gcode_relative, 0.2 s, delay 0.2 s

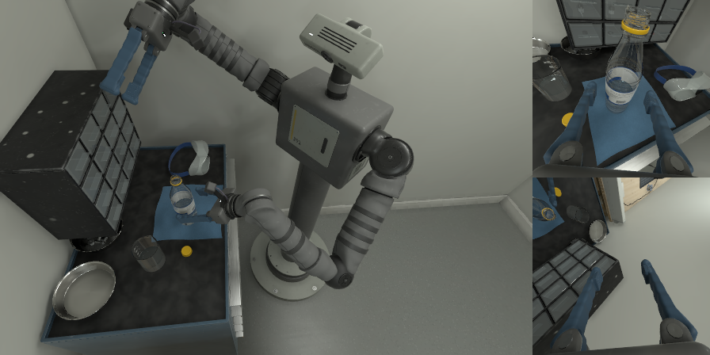R 553 -187 479, 77 19 -61, 44 55 71, 79. L 507 -118 96, 36 -80 -49, -91 -41 1, 95. Camera 692 349 799, -47 -43 -77, -71 70 5

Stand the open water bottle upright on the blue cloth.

T2 G91 G1 X-9.8 Y13.3 Z24.7
